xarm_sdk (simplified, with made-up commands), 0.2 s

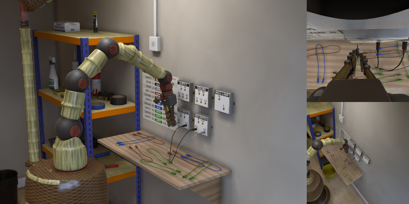R 667 -185 169, 19 -7 -98, -33 -94 0, 10. Base. Camera -1266 -1382 854, 80 55 -24, 57 -82 0
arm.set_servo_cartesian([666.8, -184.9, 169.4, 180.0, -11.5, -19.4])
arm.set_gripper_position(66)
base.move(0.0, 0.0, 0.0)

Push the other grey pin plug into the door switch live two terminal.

arm.set_servo_cartesian([672.9, -186.8, 168.6, 180.0, -11.5, -20.0])
arm.set_gripper_position(3)
